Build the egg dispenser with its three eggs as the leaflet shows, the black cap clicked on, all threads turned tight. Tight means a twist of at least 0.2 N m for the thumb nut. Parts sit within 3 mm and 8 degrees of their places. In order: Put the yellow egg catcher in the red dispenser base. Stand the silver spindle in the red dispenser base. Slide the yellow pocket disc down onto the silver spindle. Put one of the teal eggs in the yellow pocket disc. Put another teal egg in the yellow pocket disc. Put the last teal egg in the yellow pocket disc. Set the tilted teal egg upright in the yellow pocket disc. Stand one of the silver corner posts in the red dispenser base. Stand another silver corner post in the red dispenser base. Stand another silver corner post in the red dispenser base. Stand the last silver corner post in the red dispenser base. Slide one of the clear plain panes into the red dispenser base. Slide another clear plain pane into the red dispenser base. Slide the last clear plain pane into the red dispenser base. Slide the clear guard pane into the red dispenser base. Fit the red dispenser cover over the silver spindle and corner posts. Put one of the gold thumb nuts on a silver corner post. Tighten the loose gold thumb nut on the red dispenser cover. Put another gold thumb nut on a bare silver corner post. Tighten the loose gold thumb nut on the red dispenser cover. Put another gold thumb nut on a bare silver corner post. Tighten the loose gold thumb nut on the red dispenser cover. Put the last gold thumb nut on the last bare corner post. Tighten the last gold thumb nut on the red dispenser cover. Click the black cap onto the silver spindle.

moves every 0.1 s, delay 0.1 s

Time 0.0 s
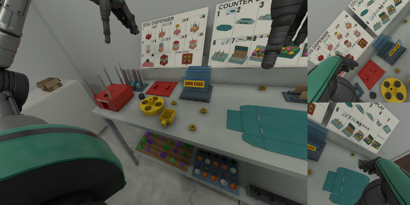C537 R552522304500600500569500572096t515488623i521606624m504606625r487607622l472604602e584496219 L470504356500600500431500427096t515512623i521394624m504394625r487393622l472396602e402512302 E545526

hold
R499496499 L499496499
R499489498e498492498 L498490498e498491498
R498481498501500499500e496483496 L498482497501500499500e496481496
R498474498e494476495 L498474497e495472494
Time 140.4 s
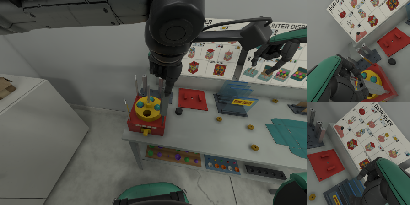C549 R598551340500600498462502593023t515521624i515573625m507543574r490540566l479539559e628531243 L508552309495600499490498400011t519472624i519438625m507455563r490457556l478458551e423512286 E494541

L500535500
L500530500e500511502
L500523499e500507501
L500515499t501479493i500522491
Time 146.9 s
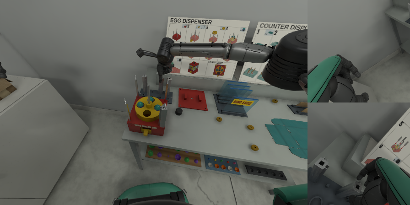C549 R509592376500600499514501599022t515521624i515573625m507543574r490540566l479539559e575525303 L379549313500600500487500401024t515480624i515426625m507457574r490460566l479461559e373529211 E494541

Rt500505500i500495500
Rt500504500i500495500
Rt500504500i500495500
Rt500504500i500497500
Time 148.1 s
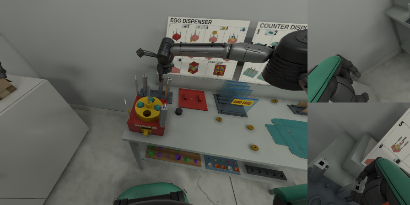C549 R509592376500600499514501599009t515530624i515564625m507543569r490540561l480539555e575525302 L379549313500600500487500401024t515480624i515426625m507457574r490460566l479461559e373529211 E494541

R500498500
R500490500m500500497r500501498l500501498
R499481499
R496475493e503486497
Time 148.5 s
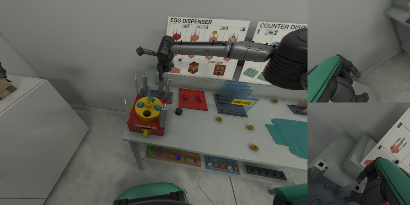C549 R509589376500600499514501599009t515530624i515564625m507544565r491540558l479539552e575525302 L379549313500600500487500401024t515480624i515426625m507457574r490460566l479461559e373529210 E494541

R492473485m500501498r499501499l500501499e502483497
R486471474
R480469465
R477467460r500501499l500501499
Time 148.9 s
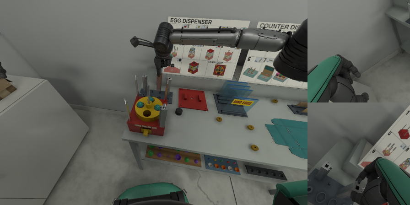C549 R505578368500600500514500599010t515530624i515564625m507544563r490541557l478541551e576519301 L379549313501600500487500401024t515480624i515426625m507457574r490460566l479461559e373529211 E494541

R477466459
R477466459e494480496
R476466459r500502499e491478496
R476466459499500500500e487480497
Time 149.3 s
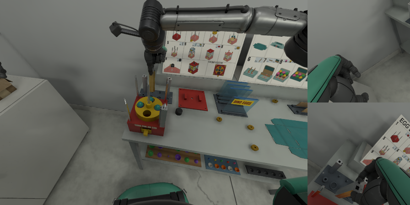C549 R495564351499600500514500599010t515530624i515564625m507545563r490542556l478542551e575511300 L379549313501600500487500401024t515480624i515426625m507457574r490460566l479461559e373529211 E494541

R476466458e485481497
R477466458e483480496
R477467458e480479495
R476467459
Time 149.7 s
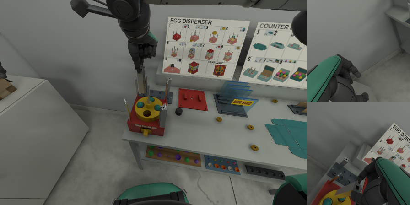C549 R486549334499600500514501599010t515530624i515564625m507545563r490543556l478542551e569503298 L379549313500600500487500401024t515480624i515426625m507457574r490460566l479461559e373529211 E494541

R476466460
R479470463
R483476469e482480490
R489489480e488483490
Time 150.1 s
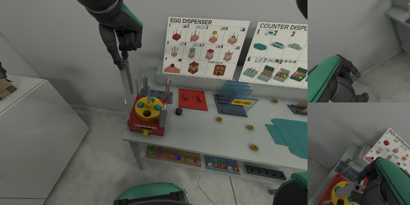C549 R477536318499600499514501599010t515530624i515564625m507545563r490543556l478542551e561495296 L379549313500600500487500401024t515480624i515426625m507457574r490460566l479461559e373529211 E494541

R494500490e494489493
R498505497
hold
hold
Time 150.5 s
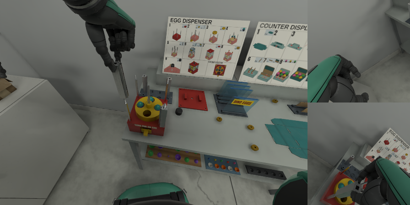C549 R475535313499600499514501599010t515530624i515564625m507545563r490543556l478542551e557490292 L379549313501600500487500401024t515480624i515426625m507457574r490460566l479461559e373529211 E494541

hold
R500501500500503500500
R500503501499505499500
R500505501499504499500
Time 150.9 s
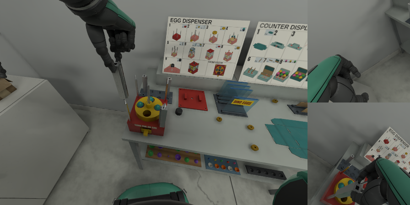C549 R474536314499600499517501599010t515530624i515564625m507545563r490543556l478542551e557490293 L379549313500600500487500401024t515480624i515426625m507457574r490460566l479461559e373529211 E494541

R500507500
R500507500
R500506500
hold
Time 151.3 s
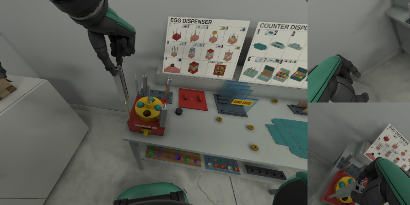C549 R474539314500600498519502598010t515530624i515564625m507545563r490543556l478542551e556491293 L379549313501600500487500401024t515480624i515426625m507457574r490460566l479461559e373529210 E494541

hold
hold
R501507500
R501515500
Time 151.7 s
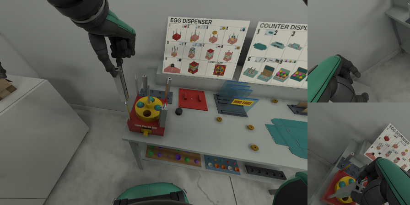C549 R474540314500600498519502598010t515530624i515564625m507545563r490543556l478542551e556491293 L379549313501600500487500401024t515480624i515426625m507457574r490460566l479461559e373529211 E494541

R500519500
R500521499
R500527500e499507504
R500533500t504527489e497509505
